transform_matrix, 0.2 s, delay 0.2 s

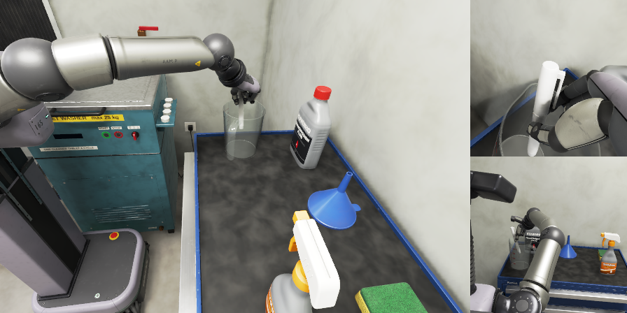R 669 -24 156, -8 36 -93, 97 23 0, 3, tips 14 28 104, 13 51 105, 5 37 55, -9 35 49. Camera 549 -617 458, 14 75 -64, 99 -14 6
matrix: -0.217 0.973 -0.083 0.669 0.902 0.232 0.364 -0.024 0.374 0.004 -0.928 0.156; gripper: 0.003; thumb: 0.014 0.028 0.104; index: 0.013 0.051 0.105; middle: 0.005 0.037 0.055; ring: -0.009 0.035 0.049

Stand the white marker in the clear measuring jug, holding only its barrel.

matrix: -0.217 0.973 -0.082 0.669 0.902 0.232 0.364 -0.024 0.373 0.005 -0.928 0.103; gripper: 0.000; thumb: 0.015 0.034 0.102; index: 0.014 0.045 0.103; ring: -0.008 0.035 0.049
